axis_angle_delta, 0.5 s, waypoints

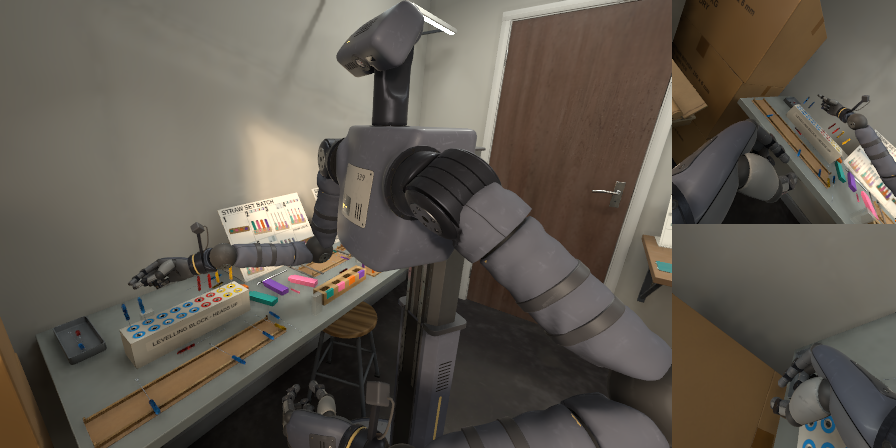R 613 -266 198, 84 49 -23, 48 -87 -10, 7, tips 15 31 125, 16 62 126, 6 44 74, -10 40 66, -22 40 59. L 281 163 151, -17 -96 -24, -99 16 5, 6, tips 15 -32 125, 15 -62 125, 7 -44 74, -10 -40 66, -21 -39 59. Base. Camera 383 577 603, -34 -88 -32, -94 35 1

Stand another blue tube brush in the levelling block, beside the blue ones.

right position: -0.4 -4.3 -1.4; rotation: -0.31 0.94 0.10 31.2; gripper: 0.7; thumb: -0.1 0.0 0.0; index: -0.1 0.0 0.0; middle: 0.0 0.0 0.0; ring: 0.0 0.0 0.0; little: 0.0 0.0 0.0
left position: 0.0 -0.1 0.0; rotation: 0.91 0.41 0.04 0.1; gripper: 0.7; thumb: 0.0 0.0 0.0; index: 0.0 0.0 0.0; middle: 0.0 0.0 -0.1; ring: 0.0 0.0 0.0; little: 0.0 0.0 0.0
base: 0.0 0.0 0.0
